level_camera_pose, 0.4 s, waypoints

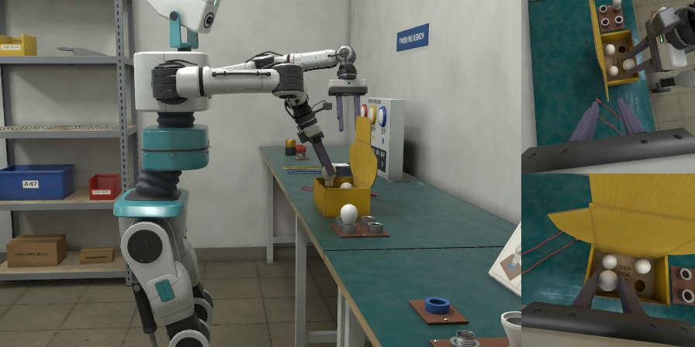R 224 273 1830, 42 91 3, 6 0 -100, 44. L 307 140 1963, 2 97 -26, -100 0 -7, 45. Base. Camera 393, 0 15 99, 100 0 0
R556568708542591503506500400044 L577535741502597474400500493045 B500500500

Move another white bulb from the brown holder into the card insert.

R556573708542591503506500400040
